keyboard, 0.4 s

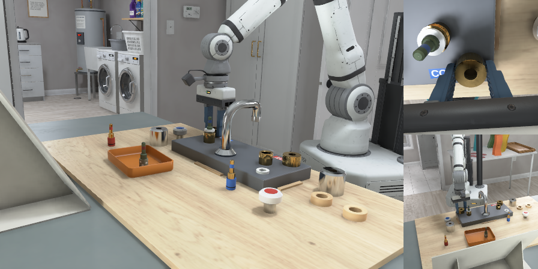R 43 257 1023, 1 100 0, -62 1 79, 39. Camera 1117, 1 26 97, 100 -3 0

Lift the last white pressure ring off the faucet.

> f2 e1 z17
